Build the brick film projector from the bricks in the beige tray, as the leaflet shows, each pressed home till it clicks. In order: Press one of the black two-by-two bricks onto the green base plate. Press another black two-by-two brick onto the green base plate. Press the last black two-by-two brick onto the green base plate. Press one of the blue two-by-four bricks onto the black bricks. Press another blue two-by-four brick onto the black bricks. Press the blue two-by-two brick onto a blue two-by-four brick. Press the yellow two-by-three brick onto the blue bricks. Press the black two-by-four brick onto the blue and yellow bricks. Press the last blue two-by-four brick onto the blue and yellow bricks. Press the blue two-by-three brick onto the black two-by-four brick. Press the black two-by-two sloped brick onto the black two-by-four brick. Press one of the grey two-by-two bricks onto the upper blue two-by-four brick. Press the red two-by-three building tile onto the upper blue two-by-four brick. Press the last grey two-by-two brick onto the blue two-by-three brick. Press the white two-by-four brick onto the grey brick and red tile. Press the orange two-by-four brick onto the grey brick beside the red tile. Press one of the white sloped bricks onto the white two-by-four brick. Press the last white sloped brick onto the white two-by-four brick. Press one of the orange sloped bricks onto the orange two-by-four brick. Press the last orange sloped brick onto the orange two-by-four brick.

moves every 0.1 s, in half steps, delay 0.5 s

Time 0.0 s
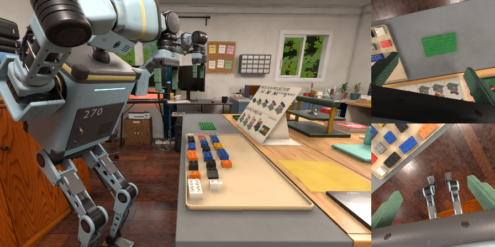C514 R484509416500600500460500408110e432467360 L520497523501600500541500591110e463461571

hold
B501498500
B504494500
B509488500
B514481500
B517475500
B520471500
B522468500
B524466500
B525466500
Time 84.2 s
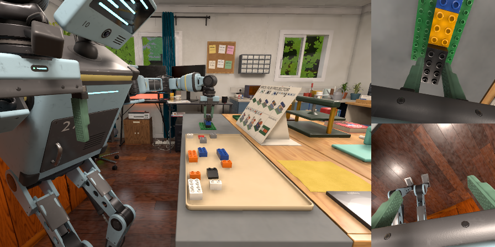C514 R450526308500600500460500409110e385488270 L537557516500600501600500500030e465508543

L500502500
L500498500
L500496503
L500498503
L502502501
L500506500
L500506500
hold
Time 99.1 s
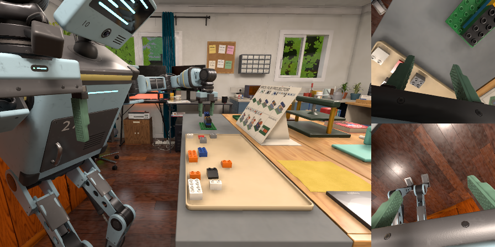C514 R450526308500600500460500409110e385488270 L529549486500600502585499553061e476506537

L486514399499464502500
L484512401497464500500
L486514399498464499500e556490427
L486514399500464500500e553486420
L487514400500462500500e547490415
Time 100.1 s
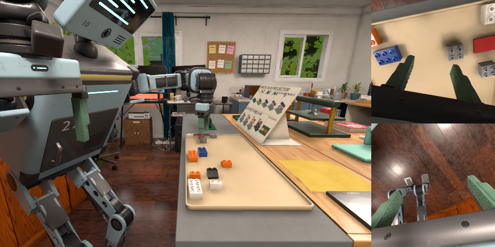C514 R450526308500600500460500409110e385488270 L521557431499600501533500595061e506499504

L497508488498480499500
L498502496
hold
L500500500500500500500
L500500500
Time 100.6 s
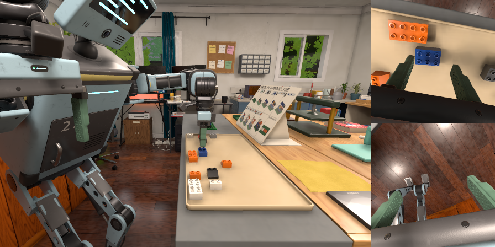C514 R451526308500600500460500409110e385488270 L519561413500600500499500600061e511500490

L500502500
L501514498
L501526498
L501532498
L502532501
L500522500
L500512500
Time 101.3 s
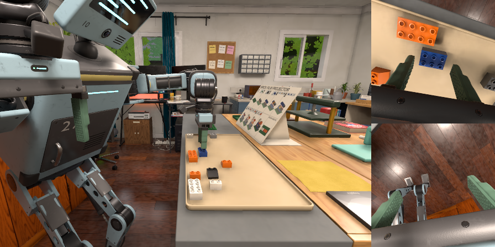C514 R450526308500600500460500409110e385488270 L518562412500600500493500600061e512501489

hold
hold
L500500500500500500460
L500500500500500500460
L500500500500500500460
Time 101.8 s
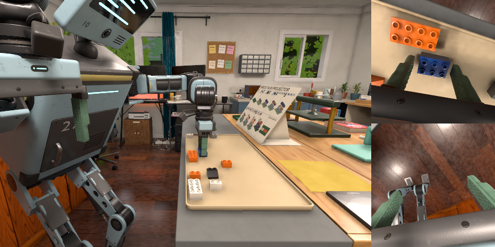C514 R450526308500600500460500409110e385488270 L519570412500600500493500600061e512504488

L500500500500500500460
L500500500500500500490
L500500500500500500490
L500500500500500500490
hold
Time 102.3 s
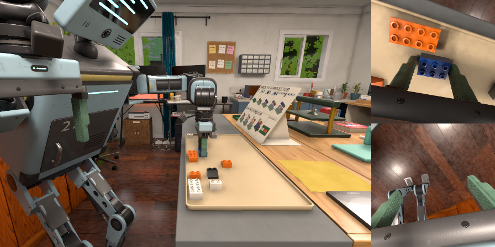C514 R450526308500600500460500409110e385488270 L519570412500600500493500600046e512504488

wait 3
L500488500
L500476500
L500462500e498476499
L502454504
L513460523
L520478542
L515512535
L508540519
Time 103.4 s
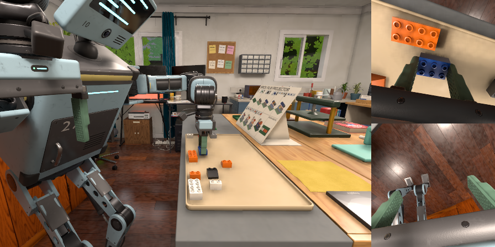C514 R450526308500600500460500409110e385488270 L519567412500600500493500600046e512502489

L503548505
L500538500
L498524499499500502500
L500512500499500502511
L500506500
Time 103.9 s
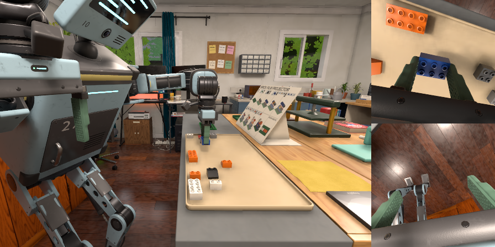C514 R450526308500600500460500409110e385488270 L522564419500600500493500600046e510502495

hold
hold
hold
hold
L500488500
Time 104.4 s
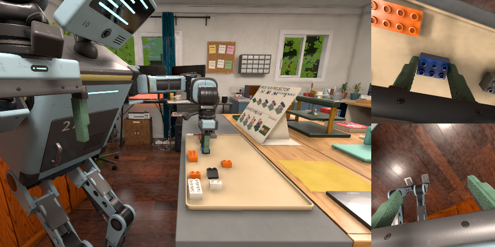C514 R450526308500600500460500409110e385488270 L522570419499600500493500600057e510505495

L500478500e499484502
L500474500
L500476500500502500488
L500484500500514500500
L500494500500530500500
L500498500500548500500
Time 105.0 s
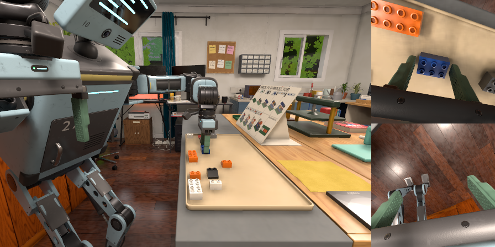C514 R451526308500600500460500409110e385488270 L522568419499600500493500600057e510503495

L500498500500562500500
L500498500500568500500e500494500
L500496500500570500500
L500494500498570499500
L500496500498568499500
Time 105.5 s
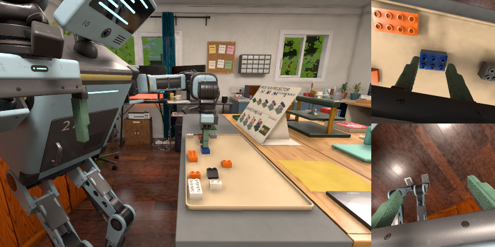C514 R450526308500600500460500409110e385488270 L522564419499600500514500599045e510502495

L502496501500568500500
L501496498500568500500e501494496
L501496498500570500500
L500496500500568500500
L500498500500554500500
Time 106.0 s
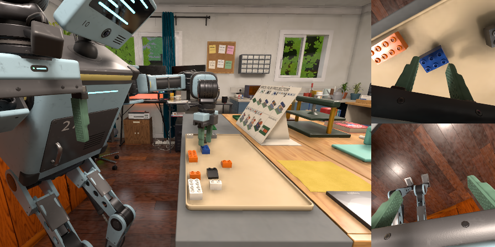C514 R450526308500600500460500409110e385488270 L522563419500600500571500570045e510502495

L500500500500538500500
L498500499500520500500
hold
hold
L500500500500500500500
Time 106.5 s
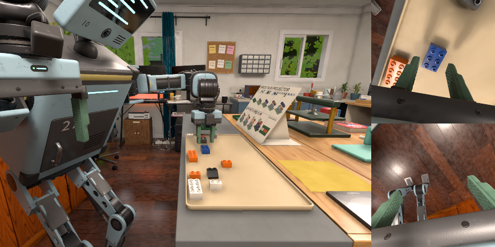C514 R450526308500600500460500409110e385488270 L522562419500600500599500517045e510502495

hold
L502502501
L500514503
L500526503
L500532503e500508500
Re501506498 L502530501e500506500
L500522500
L500514500
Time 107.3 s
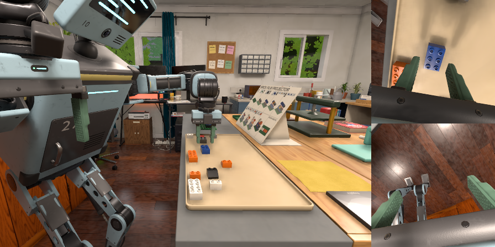C514 R450526308500600500460500409110e385488270 L522562419500600500600500507045e510503495

hold
hold
L500500500500500500460
L500500500500500500460
L500500500500500500460
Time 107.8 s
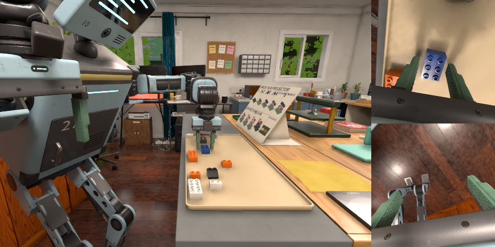C514 R450526308500600500460500409110e385488270 L522570419500600500600500507045e510505495

L500500500500500500469
hold
hold
L500486500500502500500
L499470502
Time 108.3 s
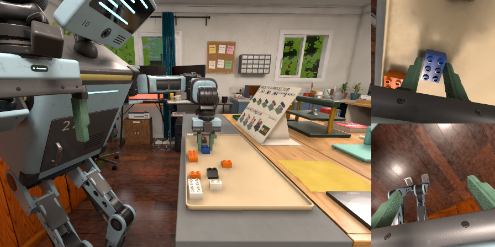C514 R450526308500600500460500409110e385488270 L522570419500600500600500507031e510505495

L499454507
L504446521
L509452553500502500500
L513466587
L514476605e454494586
L515478606e447496583
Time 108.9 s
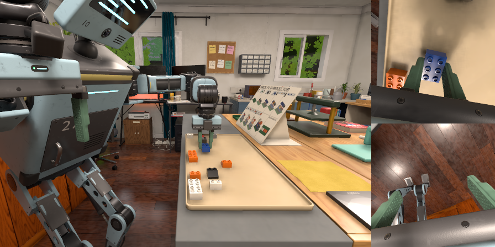C514 R451526308500600500460500409110e385488270 L522566420500600500600500507030e509503496

L516480605502502501500e445504576
L516480605e441508571
L515480606e441508565
L515480606500502500500
L516480605
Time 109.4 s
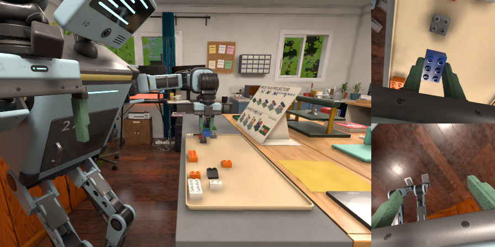C514 R451526308500600500460501409110e385488270 L525555440500600500600500506030e499500515

L516482605
L516484605503502500500
L517488608
L517494608
L515498606
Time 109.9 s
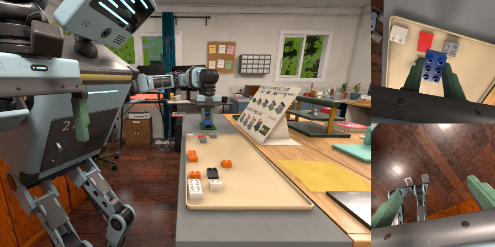C514 R450526308500600501460501409110e385488270 L529550469500600500600500504030e483503532

L516500602500502500500
L515502596
L512506581
L509508563501502498500e485508509
L506508541e491508505
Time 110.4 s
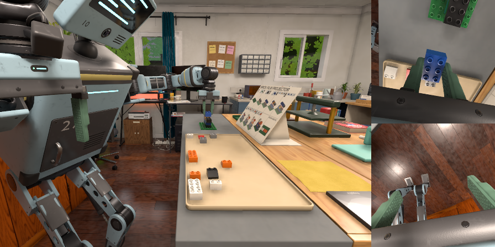C514 R450526308500600500460501409110e385488270 L533546498500600501600500503030e470506541

L504506524e496504502
L503504510e499500502
Le500500500
hold
L500500500
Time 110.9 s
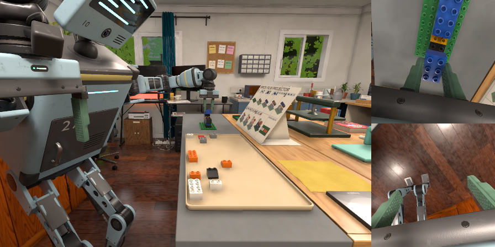C514 R450526308500600500460500409110e385489270 L536548520500600500600500501030e464508543

hold
L500510500
L502518501
L500520503
L499518504
L499516502
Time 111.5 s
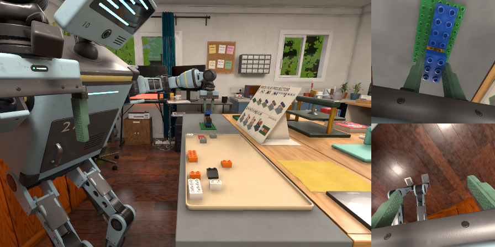C514 R450526308500600500460500409110e385489270 L537549522500600501600500501030e464508543

L500512500
L500510500
L500508500
hold
hold
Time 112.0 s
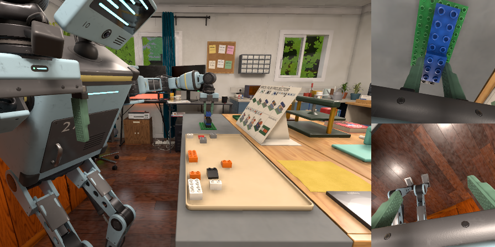C514 R450526308500600500460500409110e385489270 L537553523500600501600500501030e463508544

L499514502
L499524502
L499530504
L499532504
hold
L498532506
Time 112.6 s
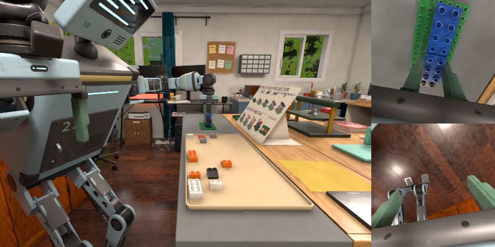C514 R450526308500600500460501409110e385489270 L537555523501600501600499501030e463508544

hold
hold
L499516502
L500502500500500503515
L500498500
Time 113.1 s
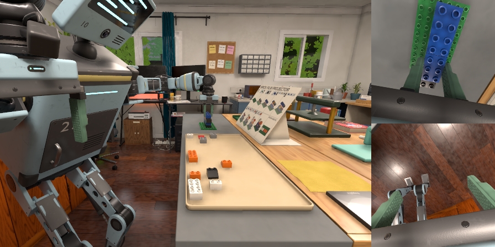C514 R450526308500600501460501409110e385489270 L537556523501600501600499501030e463508544

hold
hold
hold
hold
L500484500
L499468494
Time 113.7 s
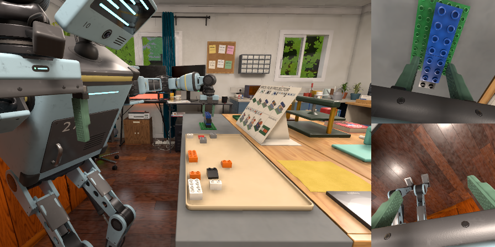C514 R450526308500600500460500409110e385489270 L537555523500600501600500501045e463508544

L499462476
L496466453
L492478423500498500500
L491494399
L489504389
L489508389
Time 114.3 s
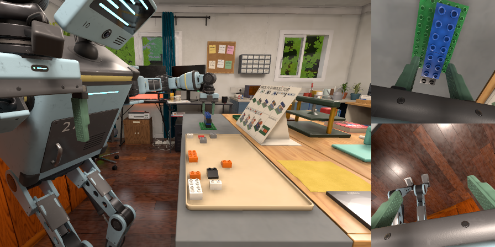C514 R450526308500600500460500409110e385489270 L537551522500600501600500501045e464508543

L490510387
L490510387499498502500
Re502500501 L489510389e558490459
L489510389
L489510389
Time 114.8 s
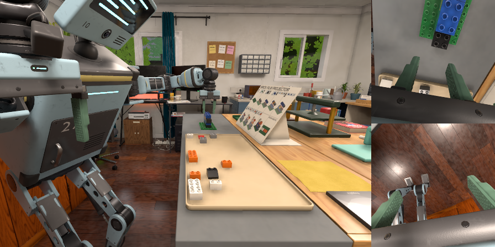C514 R450526308500600500460500409110e385489270 L535548497500600501600500502045e473506539

L489512389500498500500
L491510389
L490510390e560490425
L489510389
L490508390
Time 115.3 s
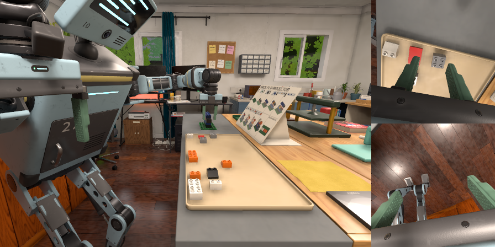C514 R450526308500600500460500409110e385489270 L531551464500600501600500503045e489505527

L489512389
L490510387498498499500
L490510387e535498401
L490510390e528496400
L490510390e521498399
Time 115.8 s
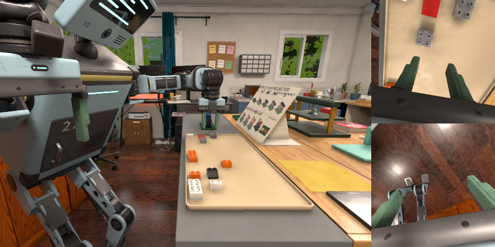C514 R450526308500600500460500409110e385489270 L529553436500600501600500504045e505503506

L489510389e515502392
L490510387e506502395
L491512396498498499500
L491514411
L495518429
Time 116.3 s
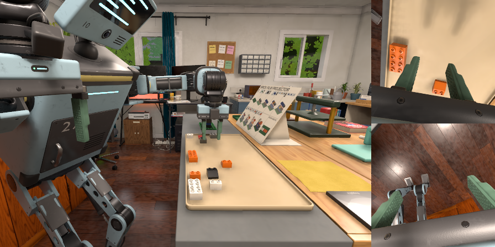C514 R450526308500600500460500409110e385489270 L526556402500600501600500505045e514503478

L497518452
L498514470
L498506486
L500502497500498500500
hold
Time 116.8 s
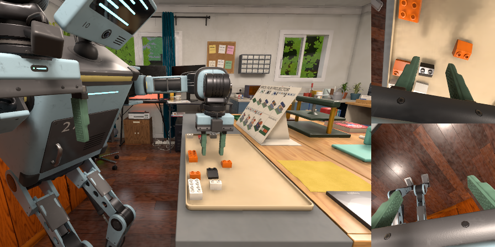C514 R450526308500600500460500409110e385489270 L523559378500600500600500506045e514505453

hold
L499514502
L497528500
L497534500
L500532500e500510497
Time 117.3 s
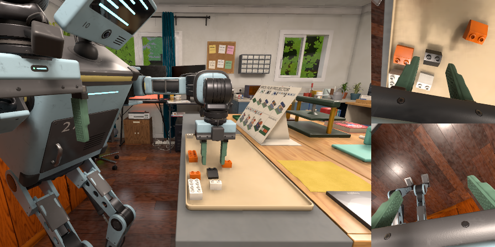C514 R450526308500600500460500409110e385489270 L523562372500600500600500507045e513506449

L500522500500498500500
L500512500
hold
hold
L500500500500500500460
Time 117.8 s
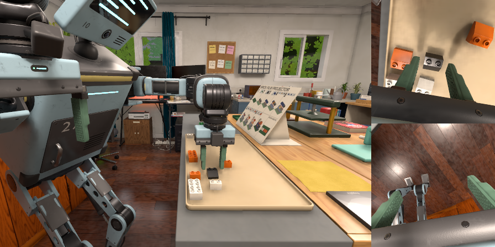C514 R451526308500600500460500409110e385489270 L523568372500600500600500507045e513509449

L500500500500500500460
L500500500500500500460
L500500500500500500469
hold
hold
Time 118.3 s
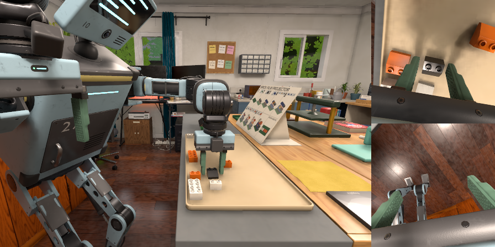C514 R450526308500600500460500409110e385489270 L523570372500600500600500508045e513510449

L500486500
L499472502
L501454508500502500500
L503446522
L508454557
L509472591e509482594
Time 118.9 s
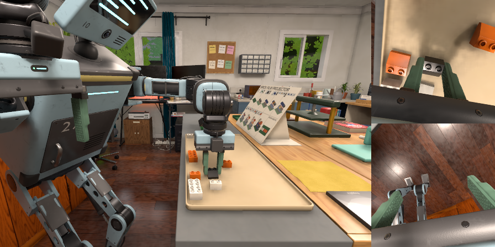C514 R450526308500600500460500409110e385489270 L523570372500600501600500508030e513510449

L511484608e505486606
L510488610502502501500e498494606
L511488608e491496605
L511488608e484496604
L511488608502502501500e476498604
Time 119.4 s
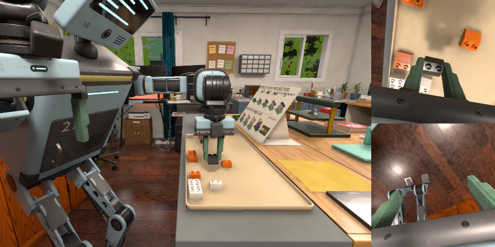C514 R450526308500600501460501409110e385489270 L524558381501600500600499507030e515504461

L511488608e470498599
L511488608
L511490608
L511490608500502500500
L511488608
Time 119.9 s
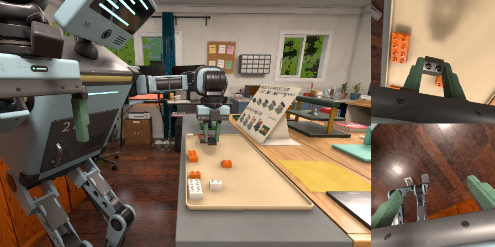C514 R450526308500600501460501409110e385489270 L527554414500600500600500505030e512503490

L510488610
L511488608502500501500
L512488607502502501500
L512488607
L513488610
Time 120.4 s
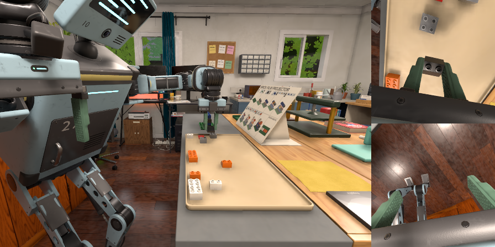C514 R451526308500600501460501409110e385488270 L530552441501600500600499504030e499504515

L513490610500500500500
L511492608500502500500
L511492606
L512498604
L511502598
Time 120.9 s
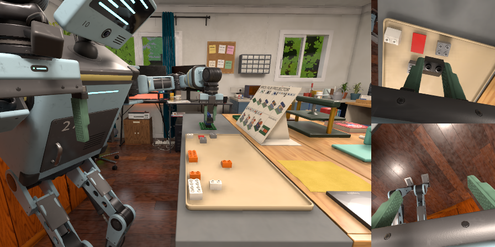C514 R451526308500600501460501409110e385488270 L533548471500600500600500503030e484505532

L508506583501502498500
L507508565e477508513
L506508541e488508506
L503506522e493504505
L501504511e496500502
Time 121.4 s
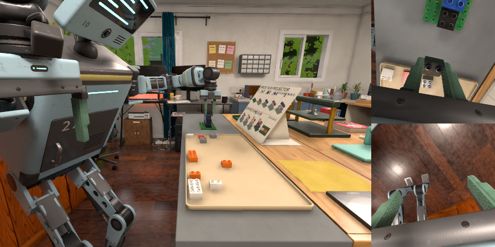C514 R450526308500600500460501409110e385488270 L536547500500600500600500502030e470506540

Le499500502
L500500500
hold
hold
hold
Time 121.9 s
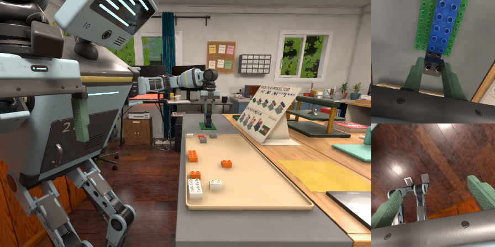C514 R450526308500600500460500409110e385489270 L537549513500600501600500501030e467507542

L500508500
L500518500
L502520501
L500518503
L499516502
L500512500
L500510500
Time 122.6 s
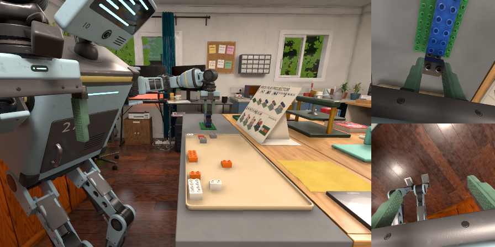C514 R450526308500600500460500409110e385489270 L537550513500600501600500501030e466507542

L500508500
hold
L500502500
hold
hold
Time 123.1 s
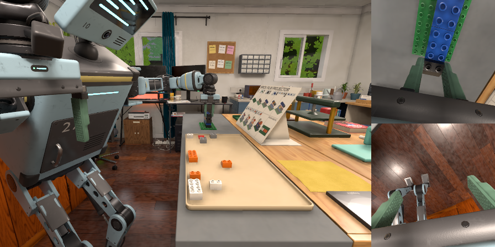C514 R450526308500600500460500409110e385489270 L537554513500600501600500501030e466507542

L499512502
L500520503
L499524504
L499524504
L499526504
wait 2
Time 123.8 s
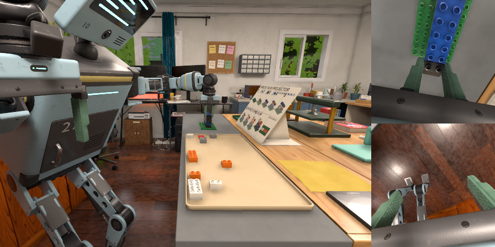C514 R450526308500600500460501409110e385489270 L537556514501600500600499501030e466507543

L500512503
L500500500500500503515
L500498500
hold
hold
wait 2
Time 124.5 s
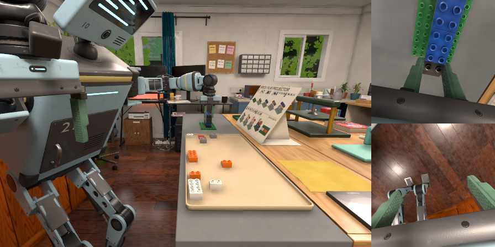C514 R450526308500600500460500409110e385489270 L537556514500600501600500501031e466507542

L500484500
L500468497500498500500
L501462480
L501466460500498500500
L501486432500498500500
L499510408500496500500
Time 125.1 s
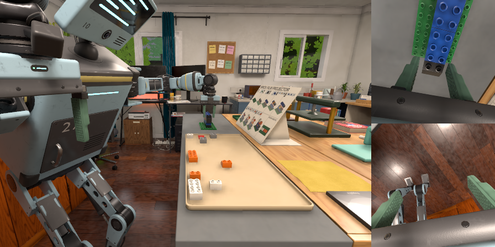C514 R451526308500600500460500409110e385489270 L537555514500600501600500501045e466507542

L501528396
L500536398
L501538402497498500500
L501536406497496500500
L501532419e545500466
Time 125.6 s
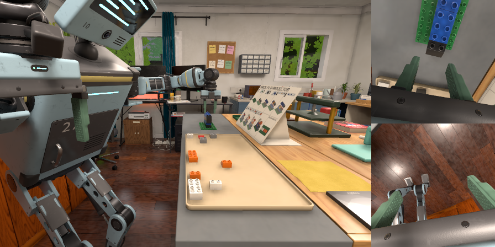C514 R450526308500600500460500409110e385489270 L537548502500600501600500503045e472507539

L500528436500498500500e534502470
L499520456500498500500e525504479
L498518473500498500500
L500508487
hold
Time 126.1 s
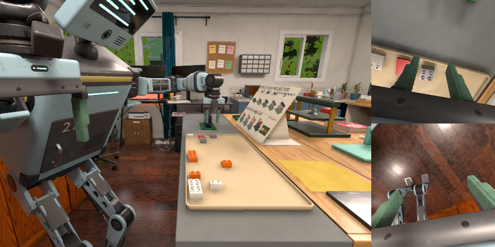C514 R451526308500600500460500409110e385489270 L537559474500600500600500506045e485509530

hold
hold
L500514500
L500528500
L500534500500498500500
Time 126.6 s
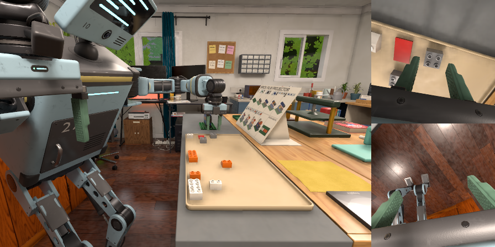C514 R450526308500600500460500409110e385489270 L537562467500600500600500508045e489509527

L500532500
L500522500
L500512500
L500504500
hold
L500500500500500500460
